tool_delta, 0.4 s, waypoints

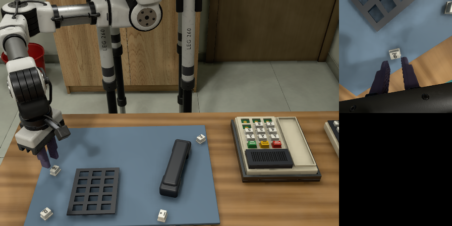R -299 668 626, 0 100 0, -38 0 -92, 22. Base. Camera 725, 0 64 77, 100 0 0

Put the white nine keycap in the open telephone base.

R507500521500500501510 B499500500
